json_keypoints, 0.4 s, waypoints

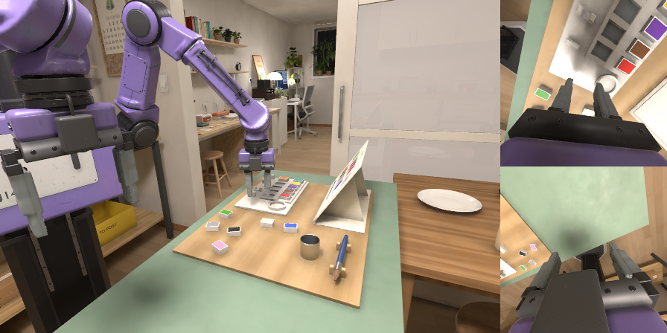R 489 -15 230, 0 0 -100, 0 -100 0, 94. L 376 428 63, 0 1 -100, 83 56 0, 40. Base. Camera 846 -93 371, -66 69 -31, 73 68 -5
{"right": {"points": [489.0, -14.7, 349.6, 489.1, 42.1, 229.5, 488.9, -71.9, 229.7]}, "left": {"points": [376.1, 427.3, 182.7, 401.1, 445.0, 62.9, 351.5, 411.1, 62.6]}, "base": [0.0, 0.0, 0.000]}

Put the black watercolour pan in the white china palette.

{"right": {"points": [489.0, -15.1, 349.7, 489.2, 41.8, 229.7, 489.0, -72.2, 229.7]}, "left": {"points": [413.6, 298.7, 176.2, 434.7, 320.1, 56.2, 392.8, 277.1, 56.2]}, "base": [-0.2, 0.0, 0.000]}
